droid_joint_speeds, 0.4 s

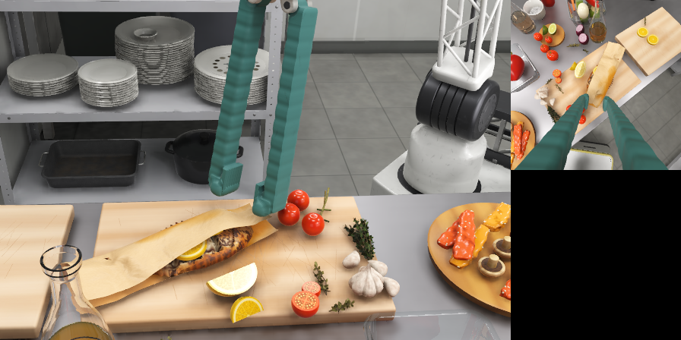R joints 0 12 97 1 59 -2, 840 8 76, 22 2 -98, 2 -100 -2, 49. Torso joints 190. Camera 1387 453 573, -65 -52 -55, -64 77 4

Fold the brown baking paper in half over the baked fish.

[0.06, 0.03, 0.06, 0.12, -0.08, -0.11, 0.83, 0.000]
